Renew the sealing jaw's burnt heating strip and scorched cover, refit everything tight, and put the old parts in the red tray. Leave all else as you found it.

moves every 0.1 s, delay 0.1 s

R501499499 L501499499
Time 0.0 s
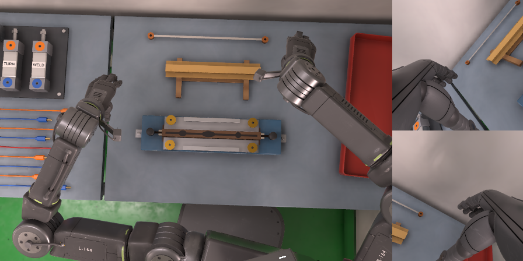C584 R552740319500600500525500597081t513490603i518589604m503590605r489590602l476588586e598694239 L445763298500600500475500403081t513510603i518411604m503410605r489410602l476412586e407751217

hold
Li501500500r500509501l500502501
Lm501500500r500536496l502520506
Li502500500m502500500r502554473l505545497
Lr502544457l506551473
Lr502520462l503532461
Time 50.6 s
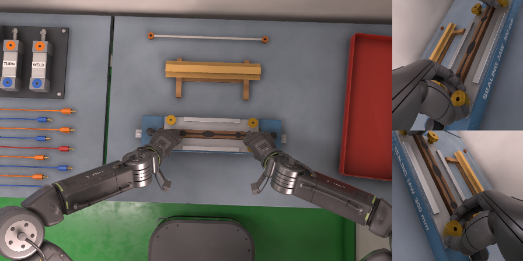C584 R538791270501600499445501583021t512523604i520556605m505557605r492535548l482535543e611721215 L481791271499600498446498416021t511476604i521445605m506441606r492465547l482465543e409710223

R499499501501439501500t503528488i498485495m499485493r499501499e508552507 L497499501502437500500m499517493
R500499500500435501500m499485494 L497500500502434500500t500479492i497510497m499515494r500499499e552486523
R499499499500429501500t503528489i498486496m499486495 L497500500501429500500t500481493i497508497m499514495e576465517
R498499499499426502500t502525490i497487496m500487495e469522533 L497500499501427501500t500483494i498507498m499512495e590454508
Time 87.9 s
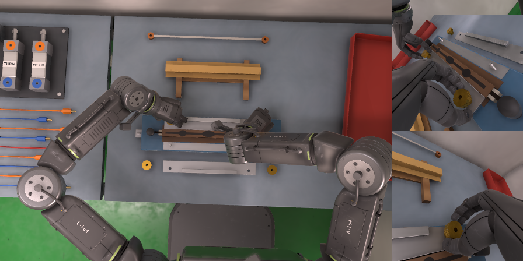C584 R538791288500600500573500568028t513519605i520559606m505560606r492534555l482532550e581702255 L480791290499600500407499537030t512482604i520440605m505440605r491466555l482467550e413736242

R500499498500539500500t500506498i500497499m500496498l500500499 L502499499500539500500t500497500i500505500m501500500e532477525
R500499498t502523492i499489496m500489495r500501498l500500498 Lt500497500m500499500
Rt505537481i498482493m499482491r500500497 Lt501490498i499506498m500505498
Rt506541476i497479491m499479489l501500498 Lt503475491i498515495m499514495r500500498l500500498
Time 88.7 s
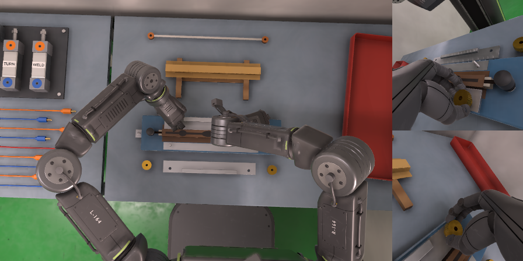C584 R538791288500600500595500532016t511525604i526549603m511558605r492534551l483533547e569702255 L480791290500600500431500572019t512476604i522445605m504444604r491466553l482467548e424730252

R502499499500439500500t507522492i493497499m494486495r500500498e538490495 L501499498500438500500t503477491i496515495m501512495r500500498l500500498e464501465
R502499497500426500500t507516495i496498499m494490496r500500498l500500498e558499498 L500499498500426500500t503481493i497512496m500510496r500500498l500500498
R501499498500423500500t503512497i498498499m498493498r500500498 L501499499500424500500t503484495i498510497m499509497r500500498e463503456
R501499498500425501500t498508498i499498499m500496498l500501498e574514496 L501499500500426499500t504487497i498509498m500508498r500500498l500500498
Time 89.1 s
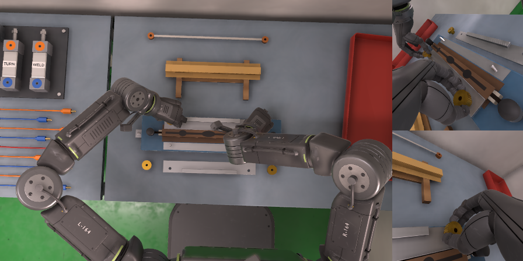C584 R538791288500600500556500583019t518524604i520554605m505556605r492534549l482533545e579700253 L480791289498600500401498516020t511476604i521444606m505443605r492466550l482466545e415729242

R500499498500429501500t495507498m500497499r499501499l500501499e578525494 L501499500501430498500t504489497i498508498m500507498r500499498e481492469
R501499498501433501500t495513496i499496499m500495498e576532492 L501499499501434498500i498510497l500499498e487495478
R501499499501436501500t497520494i499491498m500491497l500501500e568534489 L501499498501437498500t501487497m500507498r500499499
R502499499501440501500t499529488i498486496m500486494r500501500e556533488 L501499498501440499500t501485495i498512496m500508497r500499499
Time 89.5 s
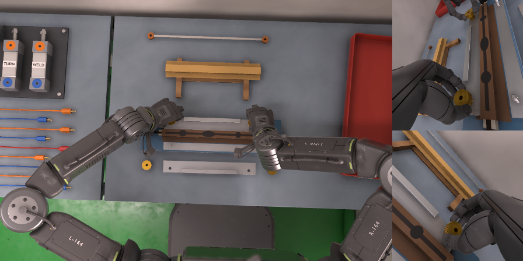C584 R538791288500600499481501598020t517523604i520555605m504556605r491534548l482534543e602706252 L480791290498600499419498441021t514477604i521443606m505444605r492466548l482466543e407728231

R502499499501443500500t499530487i498486495m500485493 L501499499502443499500t502480493i498514496m500511496
R502499500501446501500t498528488m500485494r500501499e522509490 L501499500502446499500t503479493r500499499
R501499501501448501500t496525490i498488496m500486495r500501499e518514495 L501499500502448499500t503478492i497515495m499512495
R501499502501451502500t495523491i499489496m500488495e521535501 L501499500502450500500i497514495r500499499
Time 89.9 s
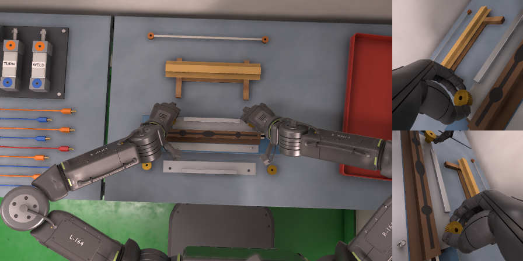C584 R538791287502600498426503567018t517525604i520554605m504556605r492535547l482535543e616713249 L480791289500600499470499405020t512477604i521444606m506444605r492465547l482465543e408726232

R501499502501451502500t495520492i499491497m501489496l500500499 L501499500501451501500t503480493i497513496m499510496
R501499502501448502500t493515495i499494498m501492497 L501499500500448500500t503481494i497512496m500509497e541478536
R501499502500438502500t492512496i499496499m501494498 L501499500500439500500e559457538
R501499501500429502500t492512496i499497499 L501499500500430501500t503482494e580441536
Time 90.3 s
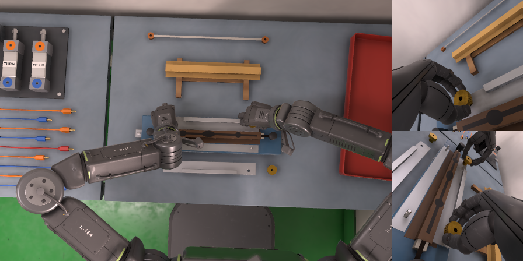C584 R538791287502600500402502518019t517523604i520554605m505556605r492536547l482535543e622725250 L481791289501600499526499404020t513477604i520444605m505444605r492464547l482465543e417723242

R500499501499423503500t492513496i499496499 L500499500500424502500e594437529
R499499501499430503500t495508498i499497500m500496499e458521527 L500499499501431502500t501489497i499507498m500505498e589447517
R498499501499452503500t500501500i500499500m500498500 L500498500501452502500t500498500i500501500m500501500e565464507
Rt501499500i500500499m500499500 L500498500501475501500t500501500i500499500m500499500
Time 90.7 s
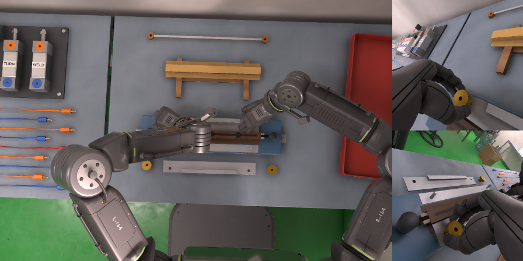C584 R539791288501600500418501442021t515523604i521555605m506558605r492536547l482535542e614737258 L481791289500600499587499450021t512477604i520444605m505444605r492464547l482465543e443705252

R498499500t501498500i500501499m500500499 Lt501501500i500499500m500499500
Rt499498500i499501500m500501500 L499499499t501501500i500498500m500498500
Rt499497500i500502500m500503500 Lt501502500i500497500m500498500
Rt498494500i500506500m500506500r500500501l500499502 Lt501506500i500495500m500495500r500501502l500500501
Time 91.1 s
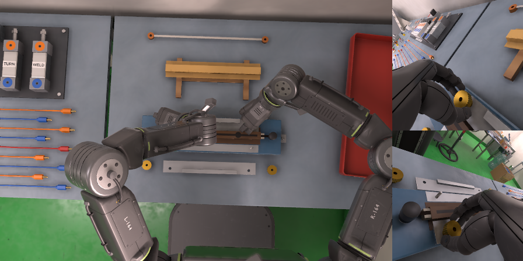C584 R538791288500600499427499432025t517520605i521557605m506558605r492536547l482535542e610738260 L481791290500600500593500463026t512480604i520442606m505442605r492464547l482465543e451700253

Rt497495500i499507500m500504500r500499503l500499504 Lt501506500r500501503l500501502
Rt497497500i499504501r500497504 Lt500503500r500503504l500502505
Rm500501500r500499505l501499505 Lr500501505
Rt498500500 Le504497500
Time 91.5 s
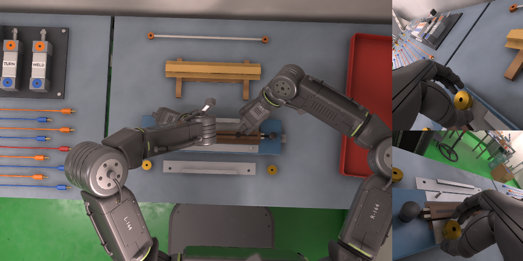C584 R538791288500600500427499432036t514515605i520564605m506563605r492534550l481534546e610738260 L481791290500600500593500463035t513485604i520437606m505437605r492466550l482467546e451700253

Rr500500503 Lr500500502
R500499499500509500500l500500501 L500499499500509500500r500500502l501500501e503493496
R500499499501532499500r500500502l500500501 L500499499500532500500r500500502l501500502
R500499499501555499500e534484479 L500499499500555500500e462500483
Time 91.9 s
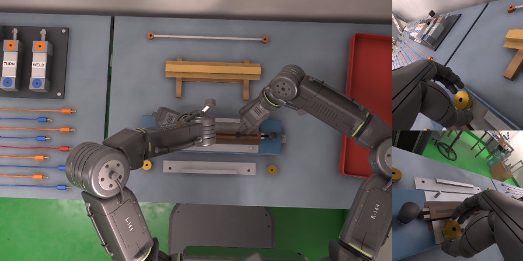C584 R538791288500600500424500435036t513515605i520563606m506563605r492534554l482533549e610737260 L480791290500600500591500458035t512485604i520437606m505437605r492466554l482467548e452699252

R500499499501570500500 L501499498500571499500e429521479
R500498498500572501500 L501499497500573499500e410544476
R499498498500564503500 L500499498501565499500e413556474
R498498498500555503500 L498499499502555500500e427557472
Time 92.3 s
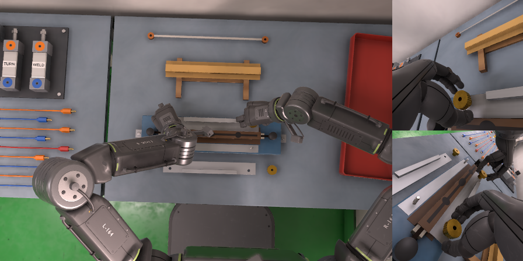C584 R538791288502600500400502504036t513515605i520563606m506563605r492534555l482533550e620730253 L481791289500600498538498408035t512485604i520437606m505437605r492466555l482467550e435702246

R499498498500549502500e482444489 L498499500502549500500e442554471
R500499497499547501500e485464494 L499499500502547500500e453551470
R500499497499547501500e497497501 L499499500501548499500e462545471
R500499499500549501500e502518507 L499500500501548499500
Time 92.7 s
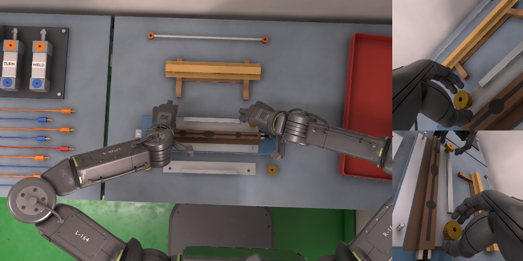C584 R538791288501600499418502557036t513515605i520563606m506563605r492534555l482533550e618713248 L481791289499600499482499402035t512485604i520437606m505437605r492466555l482467550e414720237

R500498502502553501500 L499500500500552499500
R500497502502557501500 L500499500501556499500e490517490
R499497501502561501500e464498521 L500498501501560499500e495520499
R499498500501566500500e444480520 L499498501501564498500
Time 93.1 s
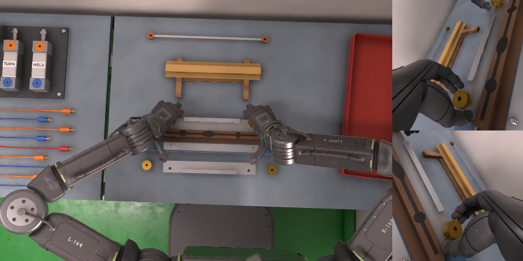C584 R538791288500600498464502593036t513515605i520563606m506563605r492534555l482533550e616717251 L481791289498600499430498429035t512485604i520437606m505437605r492466555l482467550e407728230

R499499499501569500500e423462513 L500499500500569498500
R501499500501573499500e411455505 L501498500500574498500
R502499499501576498500t500503500i500496500m500498500e408459498 L502497499500576497500t500498500i500503500m500502500
R502499499501573498500t500505500i500494500m500495500e415471493 L503497499500572497500t500495500i500506500m500505500
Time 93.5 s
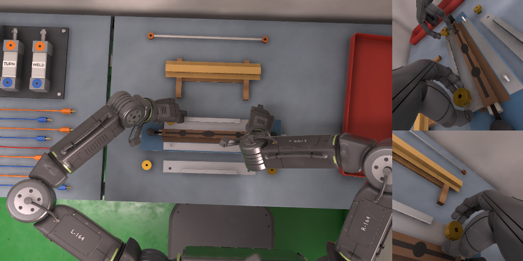C584 R538791288499600499539502592036t513515605i520563606m506563605r492534555l482533550e596708256 L480791290498600500400498498035t512485604i520437606m505437605r492466555l482467550e409734236

R501498499501567499500t500505500i500493500 L503498498500566498500t500495500e537501541
R500498499501557499500t500505500i500495500m500495500e454500499 L503499498500557499500t500495500m500505500e540482536
R500498498500539500500t500505500m500495500 L502499499500539500500t500496500i499500500m501500500e532477525
R500499498t501510497i499493498m500495498 L501498499t500500499i499502500m501500500
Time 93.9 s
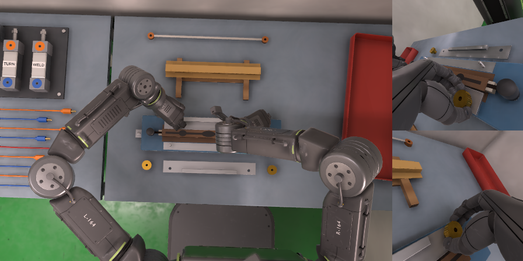C584 R538791288500600500591500542024t513520605i520556606m506558605r492534555l482533550e573702254 L480791290500600500424500565025t513480605i520442606m505442605r492466555l482467550e419734248

Rt503527489i498485494m499487494r500500498l500500498 Lt502480494i498512497m500509497r500500499l500500499
R500499498500496500500t506539480i497478491m499480490l501500498 L500498498500496500500t504463483i498521492m499519492r500500497l500500498
R500499498500473500500t505535483i497480492m499482492r500500498 L500499499500473500500t507455473i497526488m499523488
R501498499500449500500m498481492r500500498l501500498 L501499499500449500500t506458474i497524489m499521489l501500498
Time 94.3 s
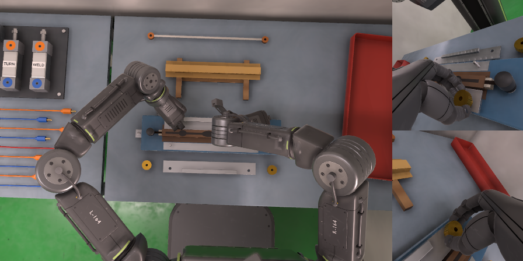C584 R538791288500600500594500535020t513524604i521554605m507557605r492534553l482533548e570702255 L480791290500600500429500570020t513477604i520444605m505444605r492466553l482467548e423729251

R501498498500432500500t504531486i496483493m497484493r500500498e543491494 L501499499500432501500t505460477i496523490m500520490r500500498l501499498
R501499498500425500500t503525490i498486495m499487495r500500498l500500498e565505499 L501498499500425500500t504465482i499522492m504515493r500500498e462501456
R501499498500425500500t501519493i499488496m500491496r500500498l500500498 L502498499500425499500t501469485i502522493m506513494r500500498l500500498e468500458
R500499498500427501500t499513496i499492498m500494498r500500498e575519495 L502499499501428499500t499474489i500519494m506511495r500500498l500500498
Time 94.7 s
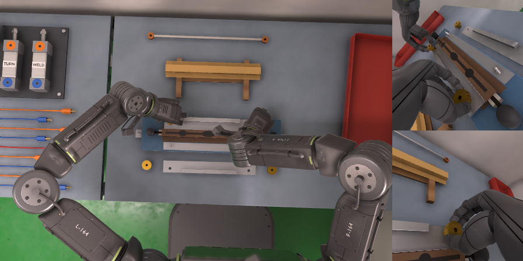C584 R538791288500600499547501588020t514523604i520555605m505556605r492534551l482533546e582700253 L480791290498600500400498505018t515475604i520443605m501446604r492466551l483466546e413729241

R500498498501431501500t498511497i499493498m500496498r500500498l500500498e574526492 L502499498501432498500t498479492i497515495m503510496r500500498e484494474
R501499499501435501500r500500498l500501498e571533491 L502499498501436499500t499485496i497512497m501507498r500500498l500499498
R501499499501439501500t500515496i499491498m500492498r500501498e561533489 L502499499501440498500t501491498i498508498m500505499
R502499499501444500500t501520494i498489497m499490497e545524488 L501498500501444498500t503493499i498506499m500504500r499499499
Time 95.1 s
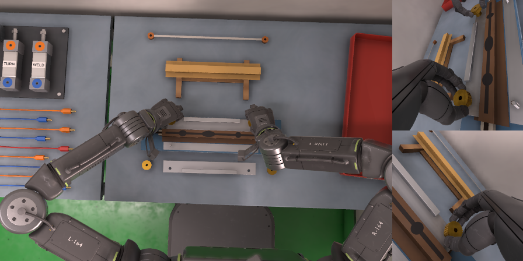C584 R538791288500600499472501596021t513522604i520555605m506557605r492534549l482534544e605707252 L480791289498600499425498434020t509477604i521445605m505443605r492466549l482466544e407728231

R502499499501448501500t502525491i498487495m499488495l500501499 L500498500502447499500t505494499i498505499m500503499l500499499
R501499500501450501500t502523492i498487495m499488495r499501499e515505492 L500498500501449499500t505490498i498507499m500505499l500499500
R501499501501452501500t501520493i498488496m500489496e517520498 L501499500501451500500t504488497i498508498m500506498r500499499
R501499502501453501500 L501499500501451500500t503486496i498510497m500507498
